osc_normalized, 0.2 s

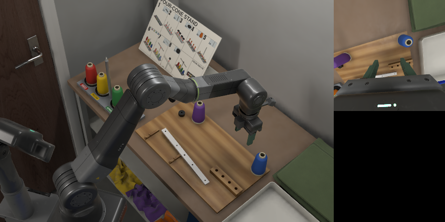R 441 -490 177, 2 -1 -100, -70 -71 -1, 62. Base. Camera -595 -490 1469, 63 18 -76, 28 -96 1

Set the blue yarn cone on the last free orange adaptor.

[-0.065, -0.276, -0.039, 0.016, 0.016, -0.132, -0.14, 0.000, 0.000, 0.000]
